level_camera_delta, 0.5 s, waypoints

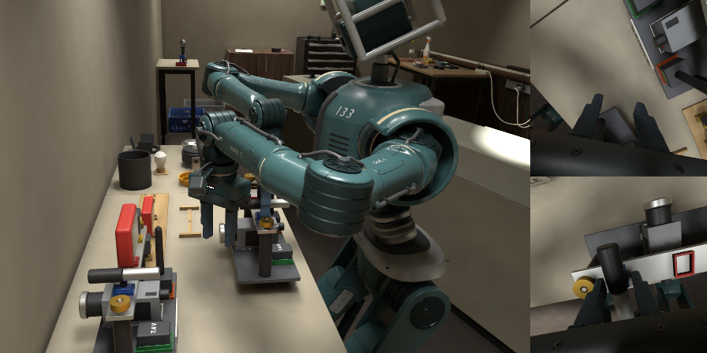R 12 435 965, -1 100 0, -16 0 99, 34. L -72 428 811, -1 100 1, -84 -1 55, 42. Base. Camera 628, 1 35 94, 100 -4 0

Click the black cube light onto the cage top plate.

R499474501500500500525 L500500500 B500500500
